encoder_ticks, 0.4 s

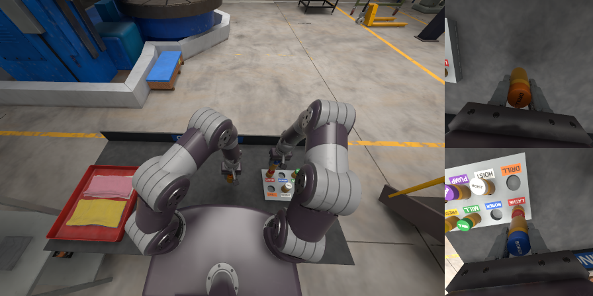R joints 12 27 35 95 -1 23 -13, 421 -268 161, 0 0 -100, -3 100 0, 38. L joints -37 32 33 98 0 17 39, 347 -27 133, 0 0 -100, -3 100 0, 38. Torso joints 814. Base. Camera 16 -2 879, 57 3 -82, 5 -100 0
2184,2356,2448,3127,2042,2306,1898,38,1629,2417,2420,3164,2046,2236,2492,38,814,0,0,2048

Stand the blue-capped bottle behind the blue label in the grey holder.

2182,2353,2449,3130,2040,2306,1903,34,1631,2414,2421,3167,2048,2234,2488,34,814,-1,-66,2048
